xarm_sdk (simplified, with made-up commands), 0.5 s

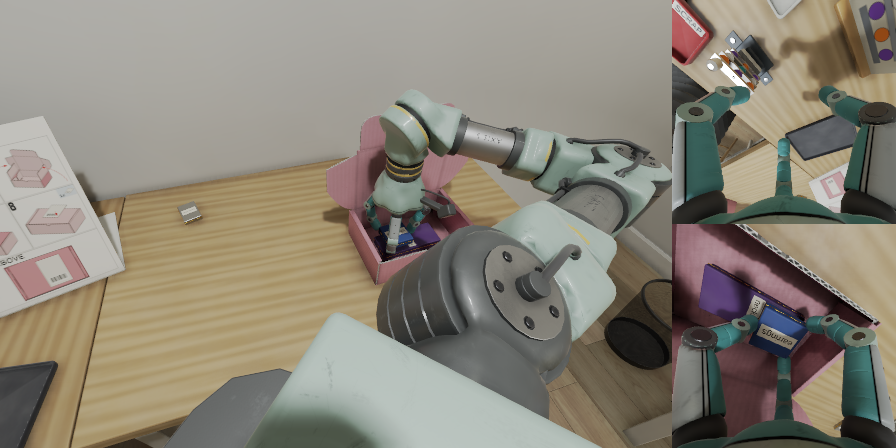R 188 -509 858, -1 0 -100, 65 76 0, 58, tips 0 -40 146, 32 18 146, -30 18 146. L 432 254 940, 0 -1 -100, 77 64 0, 86, tips 0 51 147, 43 -25 147, -44 -26 147. Base. Head -60 46. Camera 64 -71 1343, 35 -60 -72, -87 -50 0
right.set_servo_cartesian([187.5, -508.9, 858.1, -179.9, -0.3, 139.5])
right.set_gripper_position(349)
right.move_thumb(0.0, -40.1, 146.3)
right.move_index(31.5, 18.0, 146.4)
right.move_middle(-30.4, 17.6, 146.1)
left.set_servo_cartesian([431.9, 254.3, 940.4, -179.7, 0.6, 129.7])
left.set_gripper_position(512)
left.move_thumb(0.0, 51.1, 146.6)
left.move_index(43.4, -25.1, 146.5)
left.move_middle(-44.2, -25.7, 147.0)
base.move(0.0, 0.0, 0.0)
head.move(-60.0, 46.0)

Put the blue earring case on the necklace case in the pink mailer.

right.set_servo_cartesian([187.3, -508.1, 838.9, -180.0, 0.0, 139.4])
right.set_gripper_position(261)
right.move_thumb(0.0, -29.4, 143.9)
right.move_index(16.5, 10.4, 141.6)
right.move_middle(-16.5, 10.9, 142.1)
left.set_servo_cartesian([431.6, 254.4, 940.5, -179.8, 0.6, 129.7])
left.set_gripper_position(513)
left.move_index(42.9, -25.3, 146.5)
left.move_middle(-44.0, -25.5, 147.0)
